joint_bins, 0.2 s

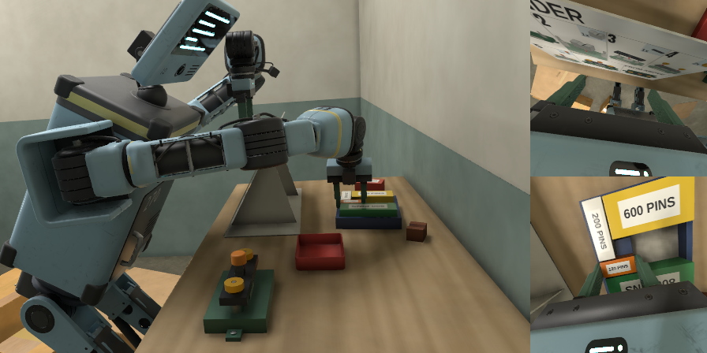R joints 125 -5 -98 54 -75 74 -25, 592 99 904, 3 22 -97, 99 -12 1, 54. L joints 150 44 -76 124 129 -104 88, 324 170 1123, 0 0 -100, 0 -100 0, 110. Torso joints 369. Base. Camera 493 -1008 1261, -11 97 -24, 99 9 -8

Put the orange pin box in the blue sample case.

127 127 129 125 129 130 126 147 128 128 128 128 128 128 128 255 128 128 128 128
